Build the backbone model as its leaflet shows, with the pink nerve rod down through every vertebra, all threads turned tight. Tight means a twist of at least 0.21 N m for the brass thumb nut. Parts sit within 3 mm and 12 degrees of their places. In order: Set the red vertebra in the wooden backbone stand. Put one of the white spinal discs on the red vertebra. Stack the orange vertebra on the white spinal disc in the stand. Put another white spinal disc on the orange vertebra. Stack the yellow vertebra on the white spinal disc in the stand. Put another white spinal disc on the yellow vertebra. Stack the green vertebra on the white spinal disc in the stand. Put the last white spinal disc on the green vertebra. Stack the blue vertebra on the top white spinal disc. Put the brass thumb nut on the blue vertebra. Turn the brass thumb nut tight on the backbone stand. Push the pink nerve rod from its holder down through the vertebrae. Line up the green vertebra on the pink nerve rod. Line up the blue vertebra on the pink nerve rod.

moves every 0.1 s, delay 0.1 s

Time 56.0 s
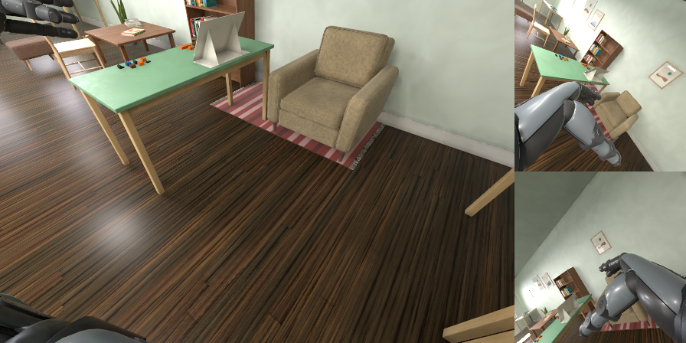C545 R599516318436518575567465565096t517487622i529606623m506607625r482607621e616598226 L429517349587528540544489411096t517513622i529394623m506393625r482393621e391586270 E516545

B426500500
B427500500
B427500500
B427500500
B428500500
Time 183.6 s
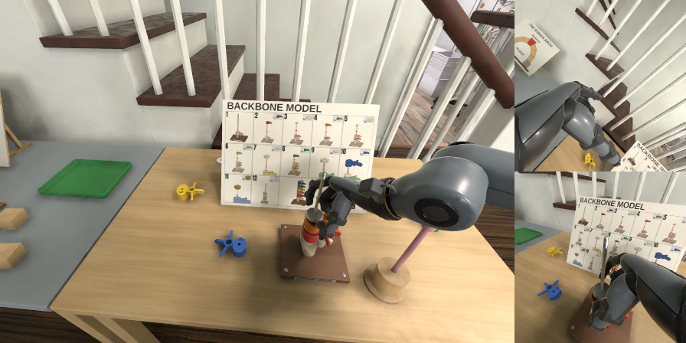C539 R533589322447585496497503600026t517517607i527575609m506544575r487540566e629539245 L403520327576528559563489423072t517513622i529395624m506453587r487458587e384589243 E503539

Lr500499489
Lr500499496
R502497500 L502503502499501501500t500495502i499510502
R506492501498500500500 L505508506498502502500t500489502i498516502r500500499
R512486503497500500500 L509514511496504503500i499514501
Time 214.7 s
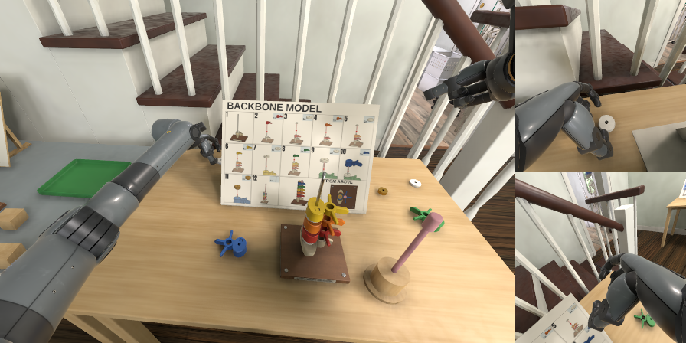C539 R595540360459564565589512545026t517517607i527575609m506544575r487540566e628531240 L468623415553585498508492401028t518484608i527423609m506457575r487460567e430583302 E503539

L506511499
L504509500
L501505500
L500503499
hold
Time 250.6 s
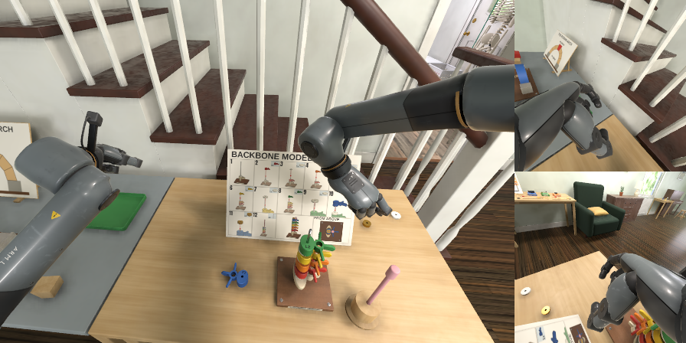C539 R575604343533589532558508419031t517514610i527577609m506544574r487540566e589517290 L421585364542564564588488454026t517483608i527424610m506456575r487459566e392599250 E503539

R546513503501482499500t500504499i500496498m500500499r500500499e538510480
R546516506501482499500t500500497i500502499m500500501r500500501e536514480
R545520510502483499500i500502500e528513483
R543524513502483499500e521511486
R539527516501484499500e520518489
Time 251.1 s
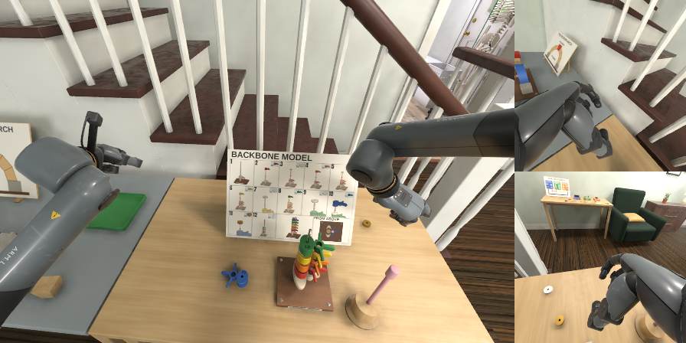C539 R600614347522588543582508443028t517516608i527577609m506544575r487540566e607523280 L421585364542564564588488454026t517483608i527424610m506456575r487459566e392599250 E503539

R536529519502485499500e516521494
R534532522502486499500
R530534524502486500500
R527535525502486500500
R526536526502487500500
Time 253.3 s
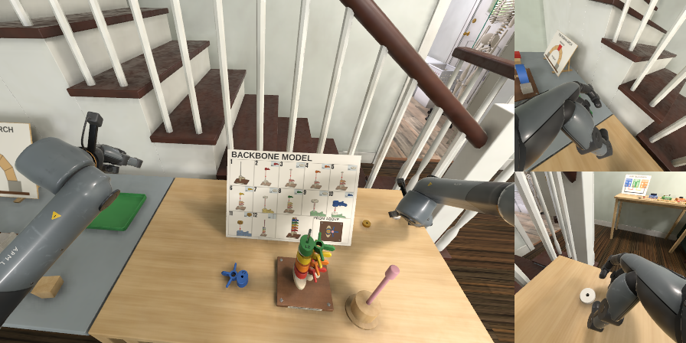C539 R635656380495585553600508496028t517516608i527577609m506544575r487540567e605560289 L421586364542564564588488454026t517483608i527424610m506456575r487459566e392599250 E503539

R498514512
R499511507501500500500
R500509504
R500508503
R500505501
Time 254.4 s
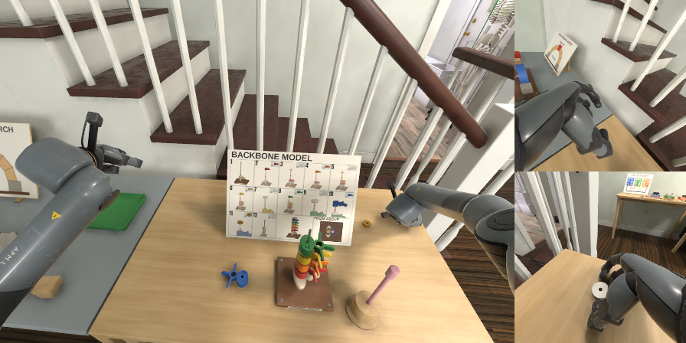C539 R635664385496585553600508496025t517517608i527575609m506544575r487540567e599570291 L421586364542564564588488454026t517483608i527424610m506456575r487459566e392599250 E503539

Rt500503500i500495500
Rt500502500i500495500
Rt500502500i500495500
Rt500503500i500495500
Rt500499500i500499500
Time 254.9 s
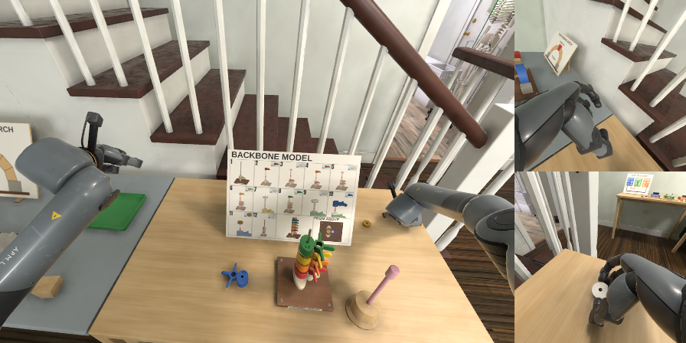C539 R635664385496585553600508496018t517522608i526568609m506544575r487540567e599570291 L421586364542564564588488454026t517483608i527424610m506456575r487459566e392599250 E503539

Rt500502499i500498499m500500498r500500498
Ri500498498m500500497r500500497
Rt500505499i499496498
Rm500500497r500500497
Rm500500497r500500497
Rm500500497
Rm500500497r500500497
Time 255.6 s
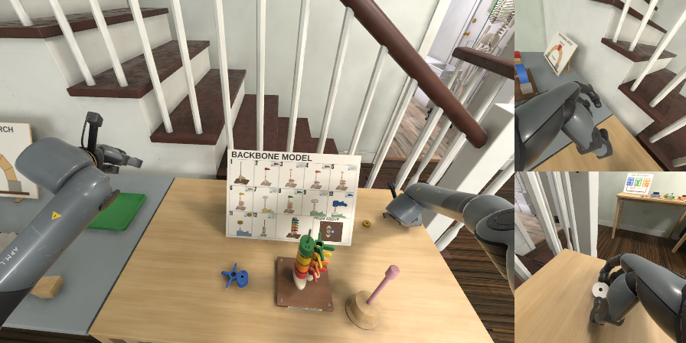C539 R635664385496585553600508496016t517523608i526567609m506544570r487540562e600570291 L421586364542564564588488454026t517483608i527424610m506456575r487459566e392599250 E503539

R500499500
R500494500m500500497r500501498
R501488500t501501499r500501498
R500482500t501500499i500497499m500500499r500501499
R498476500500499500500m500500501r500500501
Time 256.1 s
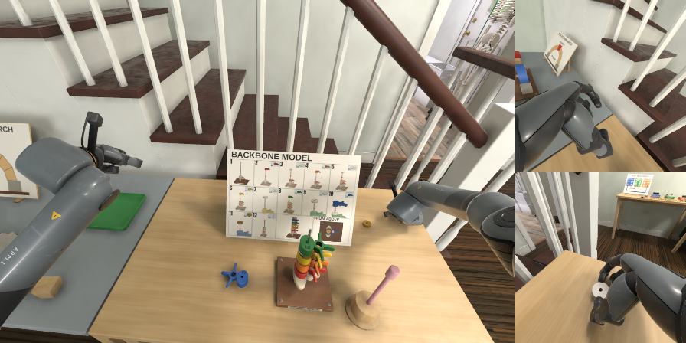C539 R635660384496585553600508496016t517523608i526568609m506544566r487541559e602565291 L421586364542564564588488454026t517483608i527424610m506456575r487459566e392599250 E503539

R495470500500498500500m500500502
R489465498500496500500r500500502
R481461497500492500500e512460490
R474461494499489500500
R470462490499487500500t500502499
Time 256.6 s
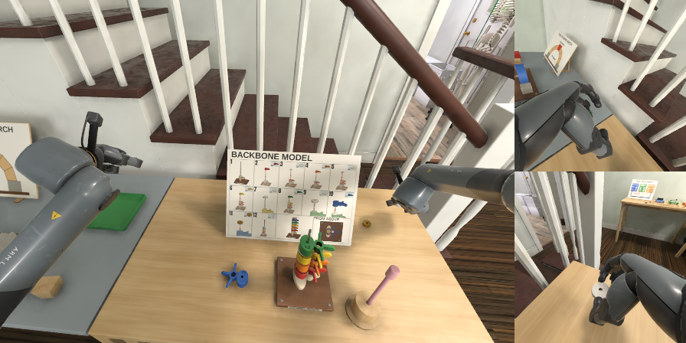C539 R628642383491584553600507505017t518523607i526568609m506544568r487541561e608545286 L421585364542564564588488454026t517483608i527424610m506456575r487459566e392599250 E503539

R466466486500485501500i500496499
R464472480500484501500m500500499r500500499
R463477476499482501500t500502500i500495499r500500498
R462480475499481500500m500500498r500501498
R462481475500482500500
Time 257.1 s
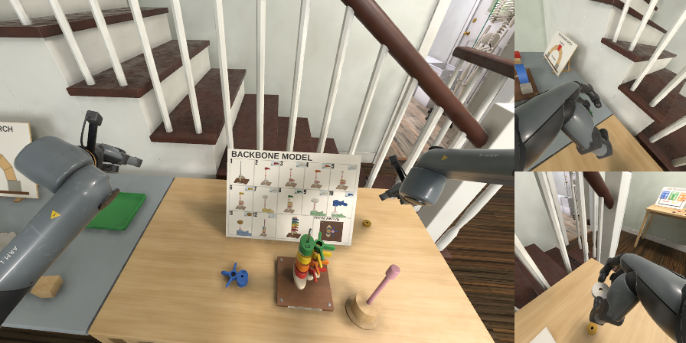C539 R608625373476585547594507535016t517523608i526567609m506544567r487541560e616531272 L421585364542564564588488454026t517483608i527424610m506456575r487459566e392599250 E503539

R462481474500482501500t500503499m500500498
R462481474499481501500
R462481475499481501500
R463481475500482501500
R462481475500482500500
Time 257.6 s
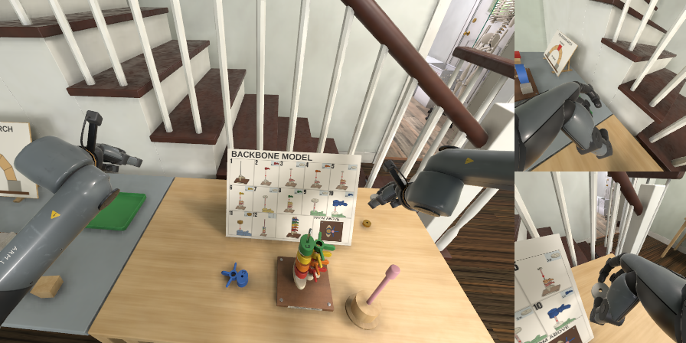C539 R587615359461585536576507564016t517523608i526567609m506544565r487542559e622526258 L421585364542564564588488454026t517483608i527424610m506456575r487459566e392599250 E503539

R462481475500481500500
R462481475500481501500
R463482476500482501500
R465484477500482501500
R467487477500481501500
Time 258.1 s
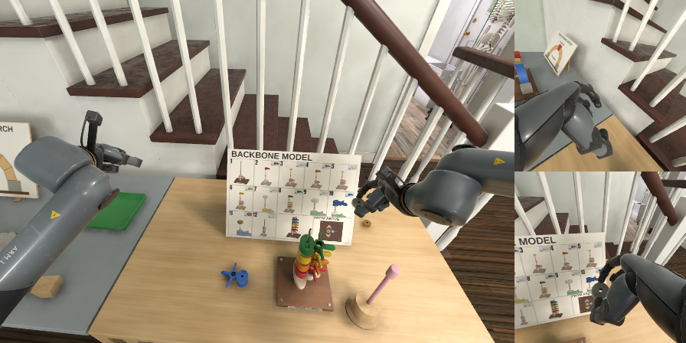C539 R566605344452585521550507586016t517523608i526567609m506544565r487542559e625526248 L421585364542564564588488454026t517483608i527424610m506456575r487459566e392599250 E503539

R469489478499481500500
R470491479500482500500
R471492479500482501500
R472493479500482501500
R473494481500483501500
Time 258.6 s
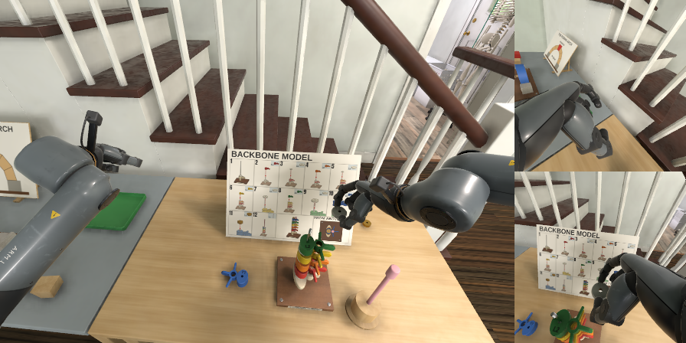C539 R549600331448585503517507598016t517523608i526567609m506544565r487542559e626526245 L421585364542564564588488454026t517483608i527424610m506456575r487459566e392599250 E503539

R478495484500486501500
R485497489499490501500
R491498494499494500500t501502499r500500499
R496499497t501501499i500496498m500500501
R498500498500499501500i500497499m500500502r500499501
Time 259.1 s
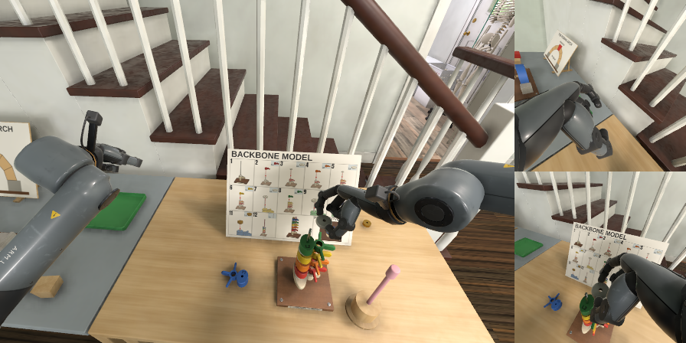C539 R540598324448585492497508600016t517523608i526567609m506544565r487542558e626526246 L421585364542564564588488454026t517483608i527424610m506456575r487459566e392599250 E503539

Rr500499502
Rm500500502
Rr500500502
hold
hold
R493500499
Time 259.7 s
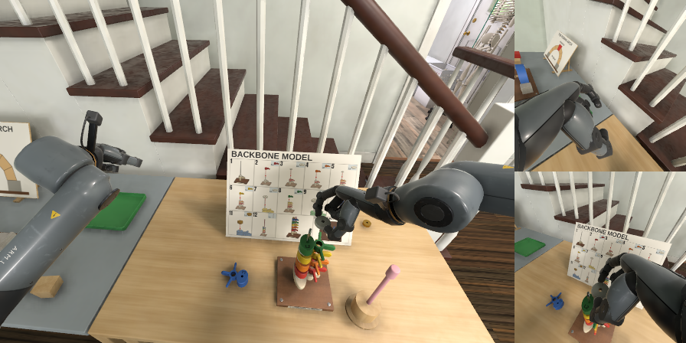C539 R539598324448585491496508600016t517523608i526567609m506544568r487541561e626527246 L421585364542564564588488454026t517483608i527424610m506456575r487459566e392599250 E503539

R486501497
R485502497e494491514
R489504498
R495506499
R499507499
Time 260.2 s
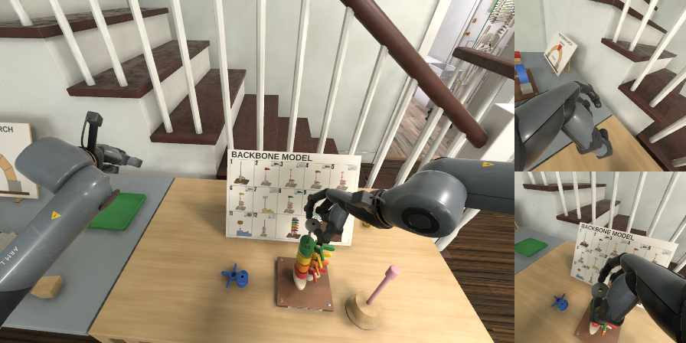C539 R534600323448585491496508600016t517523608i526567609m506544568r487542561e624524252 L422586364542564564588488454026t517483608i527424610m506456575r487459566e392599250 E503539

R500506499
R500506499
R500504500
hold
hold
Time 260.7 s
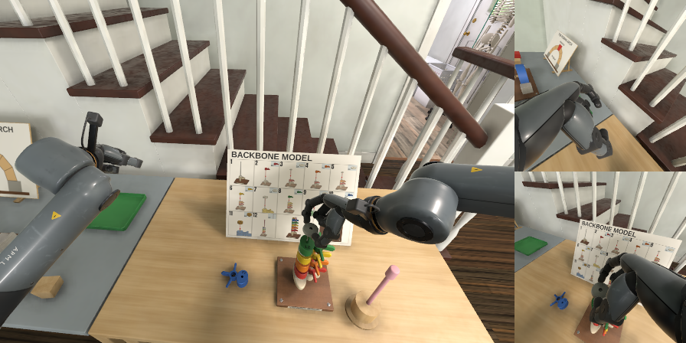C539 R534602323448585492497508600016t517523608i526567609m506544568r487542561e623524253 L421586364542564564588488454026t517483608i527424610m506456575r487459566e392599250 E503539

hold
R500504499
R500510499
R500515500
R500517500
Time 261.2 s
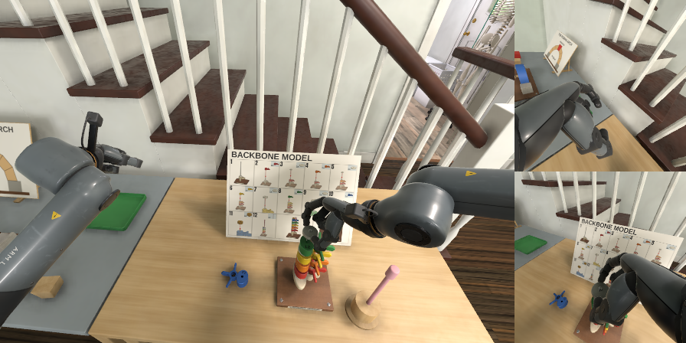C539 R534606323448585492497508600016t518523608i526568609m506544568r487542561e623525255 L421586364542564564588488454026t517483608i527424610m506456575r487459566e392599250 E503539

R500515500
R500511500
R500509499
R500507499i500497499m500500501
Rt500501500i500499500m500500501
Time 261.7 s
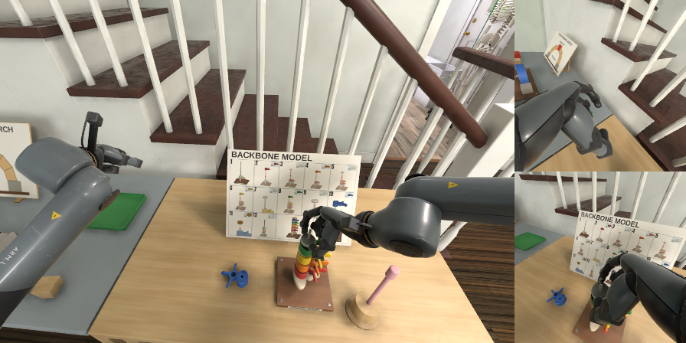C539 R534613323448585492497508600016t518523608i526568609m506544568r487542561e622526259 L421586364542564564588488454026t517483608i527424610m506456575r487459566e392599250 E503539

R500501500t500499500i500501500m500500499
Rt500498500i500501500m500500499
Rt500497500i500502500
Rt500497500i500502500
Rt500495500i501507500m500500501r500500501
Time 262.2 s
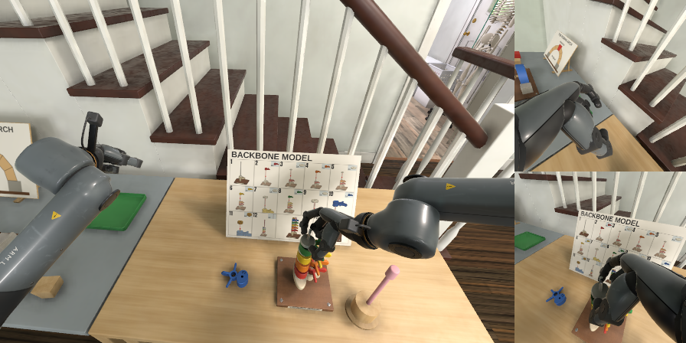C539 R534613323448585492497508600020t517520608i526570610m506544567r487542561e622526259 L421586364542564564588488454026t517483608i527424610m506456575r487459566e392599250 E503539

Rm500500504r500499503
Rm500500505r500499504
Ri500501499m500500505r500499504
R501499500m500500504
R504495501r500500502
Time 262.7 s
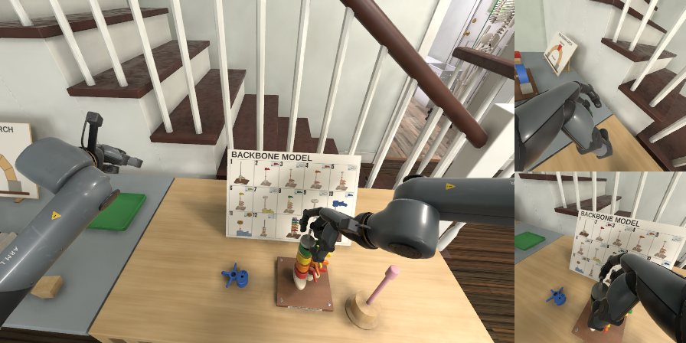C539 R534613323448585492497508600027t517517608i527576609m506544573r487540566e622526259 L421586364542564564588488454026t517483608i527424610m506456575r487459566e392599250 E503539

R508491502
R513486502
R517482503
R521481504
R522482504
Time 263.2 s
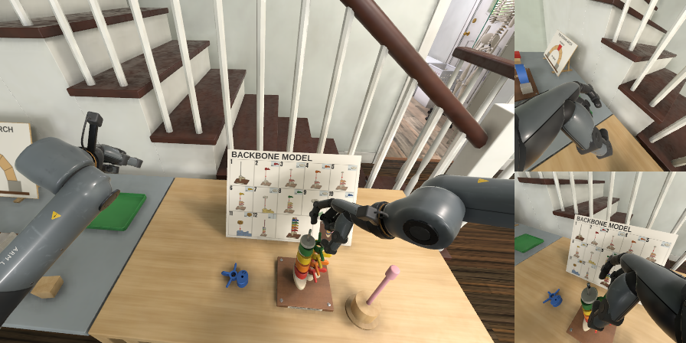C539 R541605324448585491497508600027t517517608i527575609m506544575r487540567e626527248 L421586364542564564588488454026t517483608i527424610m506456575r487459566e392599250 E503539

R518487503
R512491502
R506495502
hold
hold
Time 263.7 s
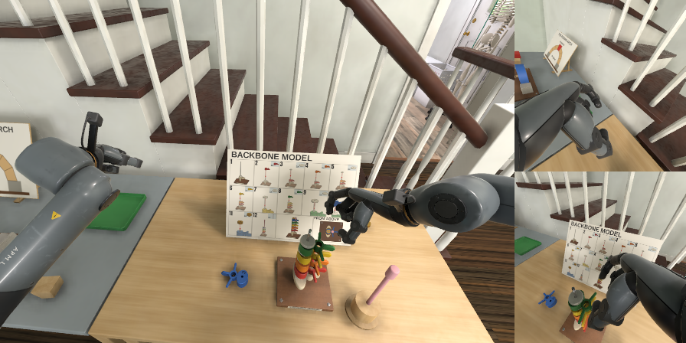C539 R547600325448585491496508600027t517517608i527575609m506544575r487540567e627529241 L421586364542564564588488454026t517483608i527424610m506456575r487459566e392599250 E503539

hold
Rt500500501i500501502
Rt500496507i501507510
Rt499486514i501518515
Rt500475513i502524512
Rt500476508
Ri501509501
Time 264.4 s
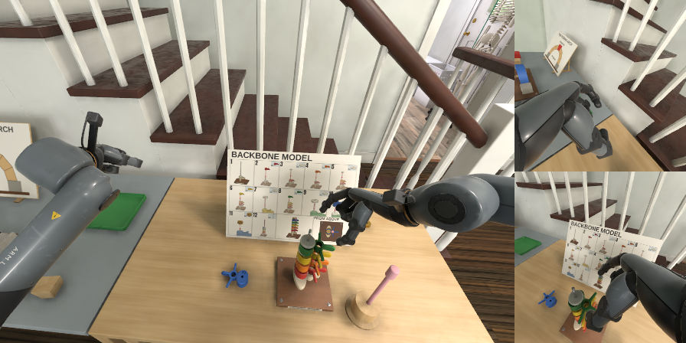C539 R547600325448585491496508600061t517494623i528600624m506544575r487540567e627529241 L421586364542564564588488454026t517483608i527424610m506456575r487459566e392599250 E503539

Ri500505499
Rt500497499
hold
hold
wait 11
R493499500500501499500t500509502i499492502
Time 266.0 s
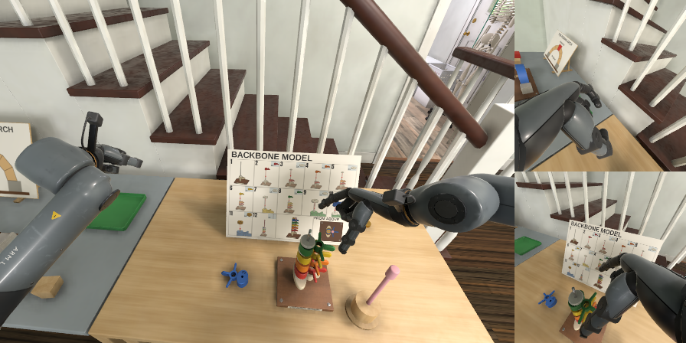C539 R547600325448585491496508600071t517487622i529605623m506544575r487540567e627529241 L421586364542564564588488454026t517483608i527424610m506456575r487459566e392599250 E503539

R484498500500502499500t500511502i499489502
R472496500500503499500
R462495500500504498500t500506500i499494500
R453493500500504498500t500504500i500496500
R448493501500505498500t500504500i500496500
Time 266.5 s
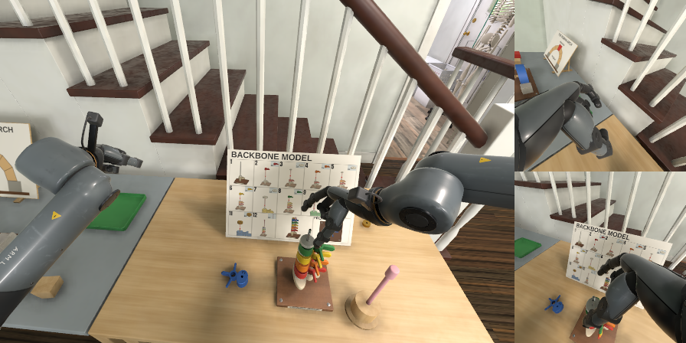C539 R530598326450586495502508600053t517499624i528592625m506544575r487540567e621522257 L421586364542564564588489454026t517483608i527424610m506456575r487459566e392599250 E503539

R447495500500506497500t500502500
R448499499500507497500t500506500i500494500m500500498r500500498e454480550
R451511498500509497500t500501500i500499500m500500501r500499500e448486550
R457524497500510497500t500505500i500495500m500500499r500500499
R470537495500510497500t500499500i500502500m500500501r500500501
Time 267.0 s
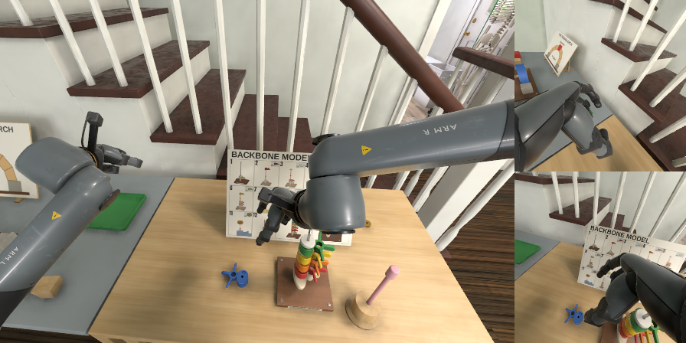C539 R503602326455589502517507598046t517504624i527588625m506544574r487540566e596514285 L422586364542564564588488454026t517483608i527424610m506456575r487459566e392599250 E503539

R486547494499510496500
R499552493499509497500e470528528
R506553493500508497500e477531523
R508553493500507497500e481535520
R509552493500507497500e483536516
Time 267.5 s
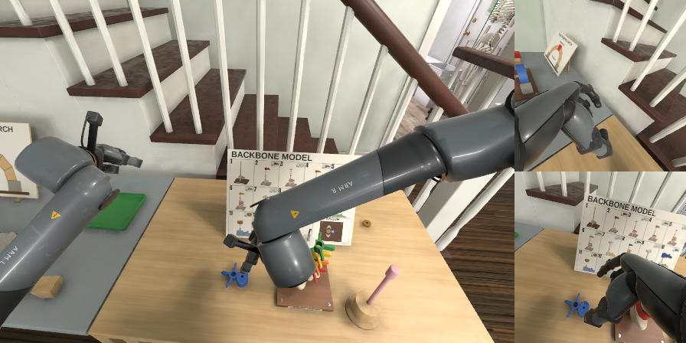C539 R501630323461592508533506594047t517503624i527589625m506544575r487540567e580530300 L421586364542564564588489454026t517483608i527424610m506456575r487459566e392599250 E503539

R508547494500506498500
R506539495500506498500
R505527496500504498500
R503517497500502499500
R502508498
